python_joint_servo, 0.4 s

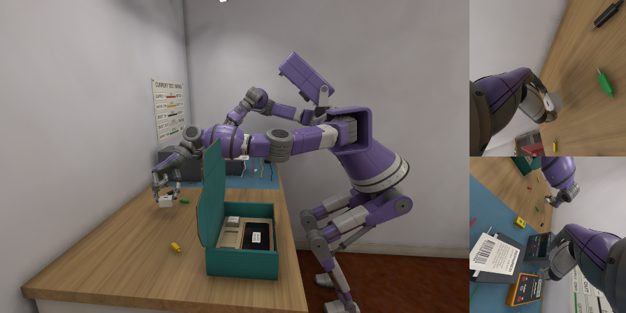R joints 141 25 -79 105 69 -71 6, 578 36 195, 49 -20 -85, 37 93 0, 28, tips 15 17 124, 15 76 125, 6 43 74, -10 40 66. L joints 121 37 -69 45 33 -72 1, 725 488 66, -18 63 -76, -98 -14 12, 22, tips 15 -21 124, 16 -73 125, 6 -44 64, -10 -41 57. Torso joints 221. Base. Camera 431 1153 375, 10 -96 -25, -99 -10 -2
right.servo_j([2.465, 0.443, -1.379, 1.833, 1.209, -1.246, 0.097])
right.gripper.move(0.028)
right.move_thumb(0.015, 0.017, 0.124)
right.move_index(0.015, 0.076, 0.125)
right.move_middle(0.006, 0.043, 0.074)
right.move_ring(-0.010, 0.040, 0.066)
left.servo_j([2.120, 0.652, -1.202, 0.778, 0.581, -1.262, 0.017])
left.gripper.move(0.022)
left.move_thumb(0.015, -0.021, 0.124)
left.move_index(0.016, -0.073, 0.125)
left.move_middle(0.006, -0.044, 0.064)
left.move_ring(-0.010, -0.041, 0.057)
torso.move(0.221)
base.move(0.000, 0.000, 0.000)

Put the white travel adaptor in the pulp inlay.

right.servo_j([2.465, 0.444, -1.379, 1.834, 1.209, -1.246, 0.097])
right.move_thumb(0.015, 0.018, 0.124)
right.move_middle(0.006, 0.043, 0.073)
left.servo_j([2.069, 0.840, -1.158, 1.345, 0.644, -1.448, 0.029])
left.gripper.move(0.007)
left.move_thumb(0.016, -0.034, 0.121)
left.move_index(0.017, -0.060, 0.122)
left.move_middle(0.006, -0.044, 0.063)
